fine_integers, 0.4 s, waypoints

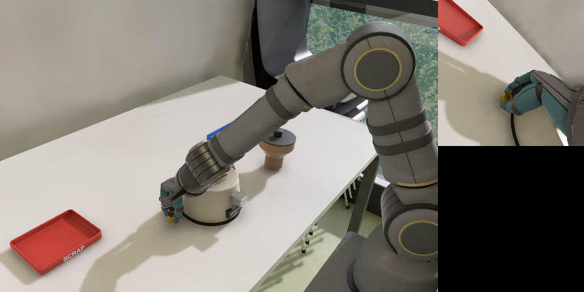R 486 101 771, 0 0 -100, 94 -34 0, 15, tips 13 27 104, 20 54 105, 5 55 105. Base. Camera 27 594 1334, 50 -71 -50, -79 -61 6
48586,10070,77122,-25689,-18077,2,1548,1332,2658,10371,1975,5413,10517,485,5520,10493,0,0,0

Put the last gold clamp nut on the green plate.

48473,9668,89860,-21557,-22872,-4,33,1426,4232,9784,1863,4647,10301,450,4622,10142,-1,2,-1
